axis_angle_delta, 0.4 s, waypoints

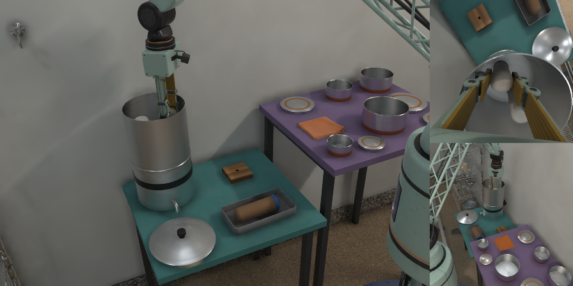R 870 13 310, -1 1 -100, -22 98 1, 48. Base. Camera 111 1046 983, 42 -74 -53, -88 -47 -6

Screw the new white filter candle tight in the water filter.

position: 0.0 0.0 0.0; rotation: -0.35 -0.50 -0.80 0.9; gripper: 6.3
base: 0.0 0.0 0.0
